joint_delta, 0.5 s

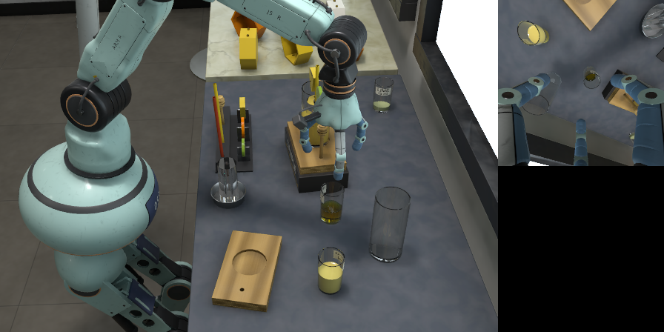R joints 23 21 84 3 68 -114, 477 -197 221, -1 0 -100, 0 100 0, 99, tips 0 -59 147, 49 28 147, -49 28 147. Torso joints 272. Base. Camera 306 -1176 997, 0 78 -63, 100 -3 -4

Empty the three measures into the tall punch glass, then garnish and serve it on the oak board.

R513688207500606493495t500504500i499499500m501499500 B500500500
